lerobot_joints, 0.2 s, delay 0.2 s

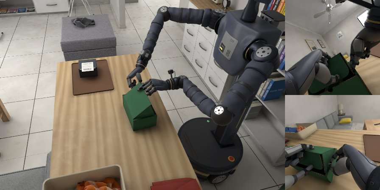R joints 90 33 -121 88 34 -6 120, 617 -26 97, -6 71 -70, 100 9 0, 0, tips 18 36 123, 16 57 124, 7 43 72, -10 40 64, -21 39 58. L joints 54 27 -89 108 -31 -81 98, 593 40 131, 75 -4 -66, -66 -5 -75, 34, tips 15 -14 124, 14 -82 126, 6 -43 74, -10 -40 66, -22 -39 59. Torso joints 692. Base. Camera 837 919 927, -20 -72 -67, -97 24 3
{"right_j1.pos": 90.0, "right_j2.pos": 32.7, "right_j3.pos": -121.0, "right_j4.pos": 87.6, "right_j5.pos": 34.0, "right_j6.pos": -6.0, "right_j7.pos": 119.7, "right_grip.pos": 0, "right_thumb_x.pos": 17.6, "right_thumb_y.pos": 35.7, "right_thumb_z.pos": 123.0, "right_index_x.pos": 16.5, "right_index_y.pos": 56.8, "right_index_z.pos": 123.7, "right_middle_x.pos": 6.7, "right_middle_y.pos": 43.3, "right_middle_z.pos": 72.3, "right_ring_x.pos": -9.5, "right_ring_y.pos": 40.3, "right_ring_z.pos": 64.3, "right_little_x.pos": -21.5, "right_little_y.pos": 39.0, "right_little_z.pos": 58.0, "left_j1.pos": 54.5, "left_j2.pos": 27.4, "left_j3.pos": -88.7, "left_j4.pos": 107.6, "left_j5.pos": -30.9, "left_j6.pos": -81.1, "left_j7.pos": 97.6, "left_grip.pos": 35, "left_thumb_x.pos": 15.2, "left_thumb_y.pos": -14.0, "left_thumb_z.pos": 124.2, "left_index_x.pos": 14.3, "left_index_y.pos": -82.2, "left_index_z.pos": 125.5, "left_middle_x.pos": 5.9, "left_middle_y.pos": -43.2, "left_middle_z.pos": 74.4, "left_ring_x.pos": -9.8, "left_ring_y.pos": -39.8, "left_ring_z.pos": 65.8, "left_little_x.pos": -21.5, "left_little_y.pos": -39.0, "left_little_z.pos": 59.4, "t1.pos": 691.9, "forward.pos": 0.0, "left.pos": 0.0, "turn_left.pos": 0.0}

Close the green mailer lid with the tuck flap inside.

{"right_j1.pos": 89.4, "right_j2.pos": 32.5, "right_j3.pos": -121.1, "right_j4.pos": 87.2, "right_j5.pos": 34.0, "right_j6.pos": -6.0, "right_j7.pos": 119.6, "right_grip.pos": 6, "right_thumb_x.pos": 15.2, "right_thumb_y.pos": 32.1, "right_thumb_z.pos": 123.8, "right_index_x.pos": 15.5, "right_index_y.pos": 62.4, "right_index_z.pos": 125.3, "right_middle_x.pos": 6.7, "right_middle_y.pos": 43.4, "right_middle_z.pos": 71.9, "right_ring_x.pos": -9.5, "right_ring_y.pos": 40.5, "right_ring_z.pos": 64.1, "right_little_x.pos": -21.3, "right_little_y.pos": 39.0, "right_little_z.pos": 58.0, "left_j1.pos": 53.5, "left_j2.pos": 27.1, "left_j3.pos": -89.1, "left_j4.pos": 106.3, "left_j5.pos": -31.9, "left_j6.pos": -80.4, "left_j7.pos": 98.5, "left_grip.pos": 0, "left_thumb_x.pos": 16.7, "left_thumb_y.pos": -39.3, "left_thumb_z.pos": 119.2, "left_index_x.pos": 17.5, "left_index_y.pos": -53.9, "left_index_z.pos": 119.5, "left_middle_x.pos": 5.9, "left_middle_y.pos": -43.1, "left_middle_z.pos": 69.9, "left_ring_x.pos": -9.8, "left_ring_y.pos": -39.8, "left_ring_z.pos": 62.8, "left_little_x.pos": -20.5, "left_little_y.pos": -39.0, "left_little_z.pos": 56.4, "t1.pos": 691.4, "forward.pos": 0.0, "left.pos": 0.0, "turn_left.pos": 0.0}
